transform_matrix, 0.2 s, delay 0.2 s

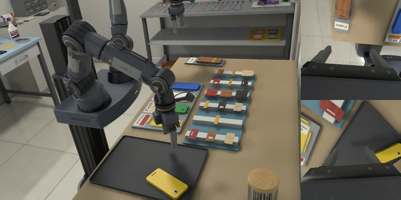R 527 -363 74, 0 0 -100, 64 -77 0, 74. L 332 384 229, 0 0 -100, 1 -100 0, 110. Base. Camera 866 -1118 712, -40 77 -50, 91 38 -14
right matrix: 0.769 0.639 0.002 0.527 0.639 -0.769 -0.001 -0.363 0.001 0.002 -1.000 0.074; gripper: 0.074
left matrix: 1.000 0.008 -0.002 0.332 0.008 -1.000 -0.001 0.384 -0.002 0.001 -1.000 0.229; gripper: 0.110
base: 0.000 0.000 0.000

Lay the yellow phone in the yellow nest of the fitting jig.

right matrix: 0.998 0.062 0.003 0.551 0.062 -0.998 0.002 -0.466 0.003 -0.002 -1.000 0.072
